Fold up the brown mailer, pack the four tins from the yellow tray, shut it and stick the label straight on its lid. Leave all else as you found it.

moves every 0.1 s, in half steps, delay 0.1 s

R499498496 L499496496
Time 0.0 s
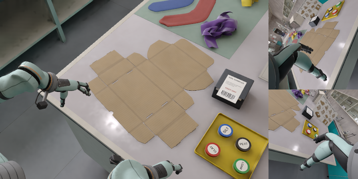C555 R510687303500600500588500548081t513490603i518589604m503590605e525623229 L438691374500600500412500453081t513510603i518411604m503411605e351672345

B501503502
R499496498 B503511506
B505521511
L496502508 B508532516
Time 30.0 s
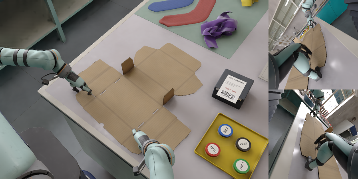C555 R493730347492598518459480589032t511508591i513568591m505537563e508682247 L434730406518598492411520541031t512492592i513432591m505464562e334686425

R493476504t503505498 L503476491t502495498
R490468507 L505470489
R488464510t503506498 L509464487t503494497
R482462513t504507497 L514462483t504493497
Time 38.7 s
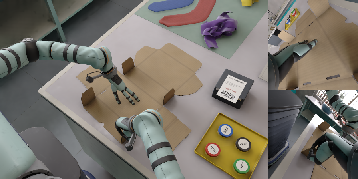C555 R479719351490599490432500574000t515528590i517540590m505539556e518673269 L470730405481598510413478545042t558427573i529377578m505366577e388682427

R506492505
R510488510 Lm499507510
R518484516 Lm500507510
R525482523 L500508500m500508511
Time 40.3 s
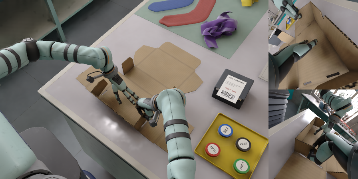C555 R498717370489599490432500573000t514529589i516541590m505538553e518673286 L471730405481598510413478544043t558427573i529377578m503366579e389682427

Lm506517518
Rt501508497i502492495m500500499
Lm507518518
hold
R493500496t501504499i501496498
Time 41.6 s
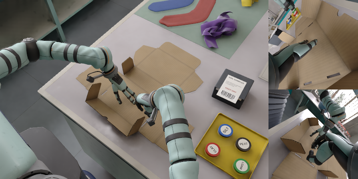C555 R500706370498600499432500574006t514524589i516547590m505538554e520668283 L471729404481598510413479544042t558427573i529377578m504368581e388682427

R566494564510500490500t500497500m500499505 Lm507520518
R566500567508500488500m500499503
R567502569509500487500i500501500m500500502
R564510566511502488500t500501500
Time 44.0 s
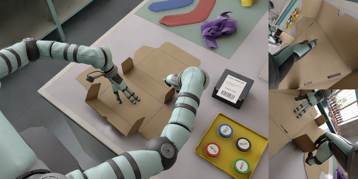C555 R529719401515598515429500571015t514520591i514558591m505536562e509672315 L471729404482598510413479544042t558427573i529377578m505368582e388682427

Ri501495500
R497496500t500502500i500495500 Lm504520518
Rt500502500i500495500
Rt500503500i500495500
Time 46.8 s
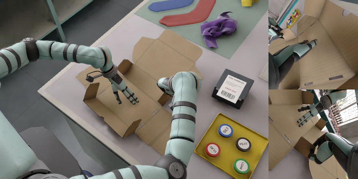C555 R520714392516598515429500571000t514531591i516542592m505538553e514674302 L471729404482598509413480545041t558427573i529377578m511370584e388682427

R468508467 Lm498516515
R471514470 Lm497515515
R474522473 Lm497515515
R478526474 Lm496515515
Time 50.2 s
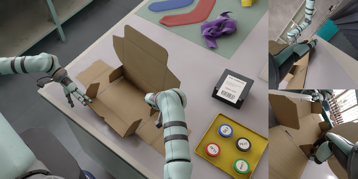C555 R509719380515598515429500570000t515530590i516542591m505538553e516678287 L431727396533591473429543556041t558427573i529377578m505370585e330695416

R493516493500506500500 L499500510500506500500
L501498520501510499500
R500506497499500501500 L515494522496506493500
L530492523491502489500
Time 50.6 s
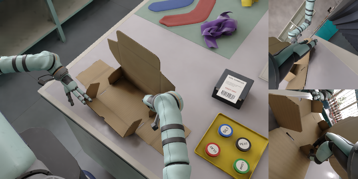C555 R507721379516598515432500573000t515530591i516541591m505538552e516679285 L431727398533590472432543559041t558427573i529377578m505370585e331694417

L536492526493500490500
L536492529494500495500m500498497
L535496530m499498497
L532502530m499498497
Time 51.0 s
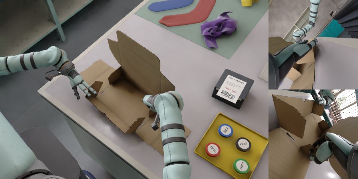C555 R507721379516598515432500573000t515530591i516541591m505538552e516679285 L439726404538586466436551557041t558427573i529377578m506369584e338698418

L531506529m498498497
L528510526m498498497
L525514523
L520514519m497499498
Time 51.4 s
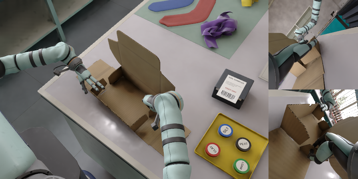C555 R507721379516598515432500573000t515530591i516541591m505538552e516679285 L445727411539586466436551557042t558427573i529377578m506368582e346699420

L510510510m498500498
Lm498500498
Li499502503m499500497
hold
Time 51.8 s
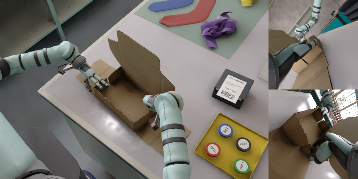C555 R507721379516598515432500573000t515530591i516541591m505538552e516679285 L448729413539586466436552557042t558427573i529376576m504368582e350700420

Li499503504m501500498
L500502500m501499500
L509504508499500504500i499503504m501500502
L518506516493498507500
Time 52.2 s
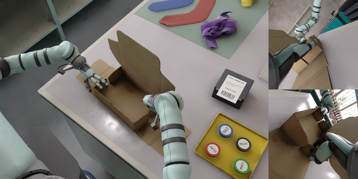C555 R507721379516598515432500573000t515530591i516541591m505538552e516679285 L448729413539586466436551557042t558427573i529377577m504368580e350700420

L518508519492496509500i499503503
L515508516492494509500
L513510512492492509500
L510512510492494509500
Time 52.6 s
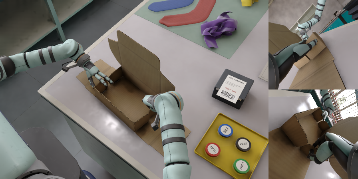C555 R507721379516598515432500573000t515530591i516541591m505538552e516679285 L452730417535585461432552552041t558427573i529378578m504368582e356699421

L506510508493496507500i499501503
L503506508496498504500
L500504506
L497504503500500503500
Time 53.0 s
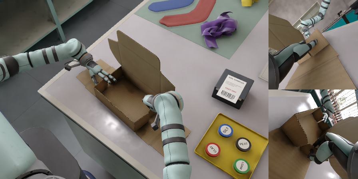C555 R507721379516598515432500573000t515530591i516541591m505538552e516679285 L454732420533584457428552547042t558427573i528376577m506368582e359699422

L496506502
hold
Li500504505
Lm497501501
Rt501509496i501494496
Rt500503499i500498499 Lm497501502
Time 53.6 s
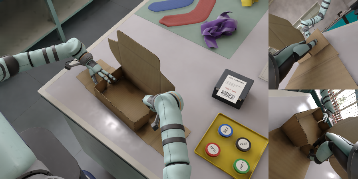C555 R507721379516598515432500573000t515530591i516541591m505538552e516679285 L453732420532584457428551547042t558427573i528378578m506368581e359699422

R503504497t500499500i500501500 Lm497501502
R506500497t500498500
R506492497501502501500t500498500i499502501 Lm497503504
R503458491503510508500t500497500i499503501 L499504499m496503504
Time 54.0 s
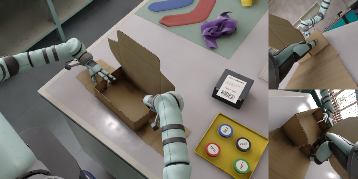C555 R507721379516598514432500573000t514529591i516542592m505538552e516679285 L453732420533584457428552547042t558427573i529378579m506367580e359699422

R502426483502520516500t500495500i499507500m500500501 Lm496503504
R514430467502522518500t499490500i498514499m500500503 Lm496503504
R528448452503518520500t499486501i498517499m500499503 Li500501502
R542472441505516521500t499485502i498517500m500500505 Lm497503504
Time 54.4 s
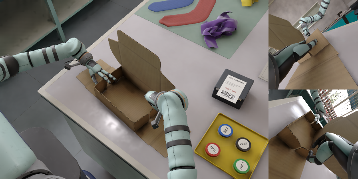C555 R509709375508599515441493581009t514523591i515550592m505538554e518673279 L453732420533584457429552547041t558427573i529378579m505367581e359699422

R554492433503514520500t499491500m500500505
R557512430503510517500t498497499i499506500m500500505
R555530436502508513500t500501498
R546548448502506510500m500500502
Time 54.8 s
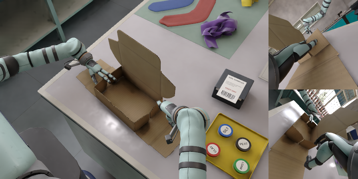C555 R519707360495598518452482586030t513510591i513567592m505537560e517672264 L453732420533584457429552547042t558427573i529377578m504368582e359699422

R535564459500504506500
R523580475
R512584487e487538505
R503554494e493522504
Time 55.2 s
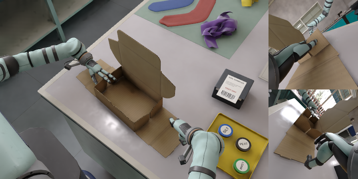C555 R528721351491598519456479587029t513511590i513568592m505537562e514679259 L453732420533584457429552547042t558427573i529377578m504368582e359699422

Lm498503503
R500498500500502500500 Li500503504
hold
L499506499
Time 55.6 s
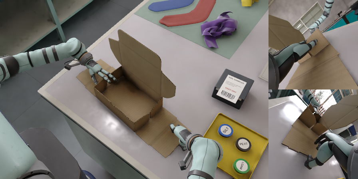C555 R528728351491598519456479587029t513511590i513568592m505537562e513681259 L453732420533584457429552547041t558427573i529377578m504369583e359699422

R497500500 Lm498502503
R499510499 Lm498503504
R500518500 Li500504503m498504505
R496512504
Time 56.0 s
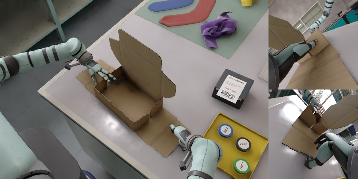C555 R528729350491598519456479588029t513511590i513568592m505537562e512682259 L453732420533584457429552547041t558427573i529377578m504369583e359699422

R489502509 Lm498504505
R489502512 Li499500500m498504505
R490500510 L503504500
R490498510 L501506501i499499500
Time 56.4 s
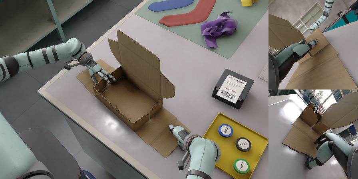C555 R527730351491598519456480588029t513511590i513568592m505537562e512683260 L453732420533584457429552547039t558427573i529380580m505370584e359699422

R492496509 L497506503m498504505
R493492507504500504500 Li501500501
R492488506509500505500 L496506499
R492484506511502505500
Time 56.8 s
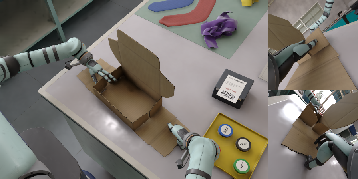C555 R526730353490598519456478587030t513510591i513568592m505537562e512683260 L454732421533584457429552547040t558427573i528377577m506371585e359699422

R492480506516502507500
R493472504522500509500t501502500 Lm497503503
R493468504524500512500 Li501503504
R490462507526500513500 Li502503504m496502502
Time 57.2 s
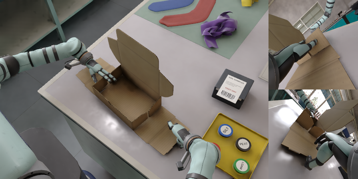C555 R526726353485594531458466584030t512510591i513568592m505537562e510685258 L454732421533584457428552547040t558427573i528376577m506372586e359699422

R488458510524500512500 Lt500499499
R483460515511500505500 Li502504505m496501501
R479462522496500499500t500499500
R474468528483500492500
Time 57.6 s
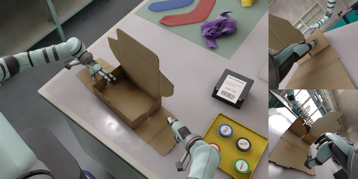C555 R523717356478587544461451578028t513512591i513568592m505537562e509688257 L453732421533584457428552546040t558426573i528376577m505371586e359699422

R473474529477500489500 Li503504505
R482482519484500493500
Lm497502503
hold
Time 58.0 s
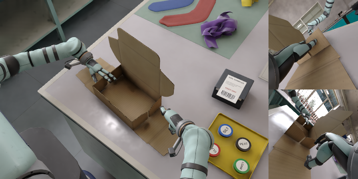C555 R518713361484593532459464584029t513511591i513568592m505537562e513681260 L453732421533584457428552546040t558426572i528377577m504371585e359699422

Lm497503504
Li504504505
hold
R512504487496500496500 Lt500500501m497503503
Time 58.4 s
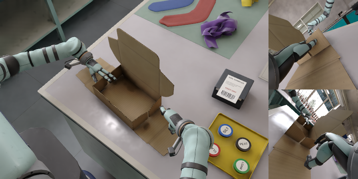C555 R518713361483593532459464584029t513511591i513568592m505537562e513680260 L453731421533584457428552546040t558426572i528377578m505370585e359699422

R534514464490500493500
R544526453487500493500e502482486 Lm497502502
R540534458487500493500 Lm497501501
R527546471487500493500 Lt498498499
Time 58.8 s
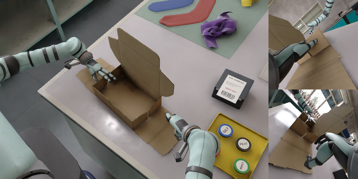C555 R525716354487596527458470586029t513511591i513568592m505537562e514678258 L453732421533584457428552546039t558426573i529378579m505371585e359699422

R514558485489500495500
R504546496493500496500 Lt498499499
R500518497 Li504503503m497502503
Lt500501500
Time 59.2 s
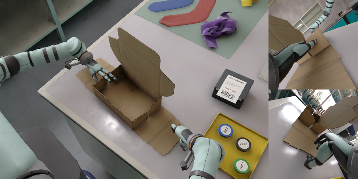C555 R529728350490598519457478588029t513511591i513568592m505537562e513681259 L454732421533584457428552546039t557425573i529377579m505370584e359699422

Lt501502500m497503504
Lt501501500
hold
R492504506
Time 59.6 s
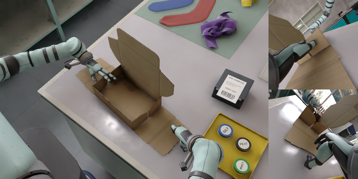C555 R529728350491598519457479588029t513511591i513568592m505537562e513681258 L453732421533584457428552546041t557427572i530377578m505370584e359699422

R485516513500502500500 Li502503504m497503503
R483516515
R485504513 Lm497502502
R486502512 L494510500
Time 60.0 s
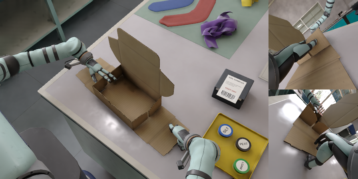C555 R527730352491598519457479588029t513511591i513568592m505537562e512682260 L453732421533584457428552546041t558427572i529376577m505371585e359699422

R488502510t500501500 L493508507i502505505
R489500509 L493508510503502503500
R490498510 L493510507i502504504
R490494510t501502499 Lm497503503
